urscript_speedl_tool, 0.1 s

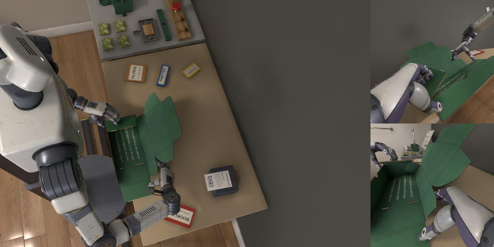R -34 1458 361, -53 80 27, 32 -11 94, 96, tips 15 -10 124, 21 104 125, 4 104 125, -13 105 122, -27 102 104. L -249 1404 584, 51 79 -35, -83 56 4, 68, tips 15 -4 124, 21 -87 125, 4 -87 125, -13 -82 122, -28 -83 109. Base. Camera 2268, 7 92 39, 100 -8 0

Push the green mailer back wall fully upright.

speedl(in_tool([0.025, 0.022, 0.038, -0.28, -0.05, -0.43]), a=5) # right
rq_move(0) # right
set_thumb([0.000, 0.000, 0.000]) # right
set_index([0.000, 0.000, 0.000]) # right
set_middle([0.000, 0.000, 0.000]) # right
set_ring([0.000, 0.000, 0.000]) # right
set_little([0.000, 0.000, 0.000]) # right
speedl(in_tool([0.000, 0.000, 0.000, 0.00, 0.00, 0.00]), a=5) # left
rq_move(80) # left
set_thumb([0.000, 0.000, 0.000]) # left
set_index([0.000, 0.000, 0.000]) # left
set_middle([0.000, 0.000, 0.000]) # left
set_ring([0.000, 0.000, 0.000]) # left
set_little([0.000, 0.000, 0.000]) # left
set_base([0.000, 0.000, 0.00])
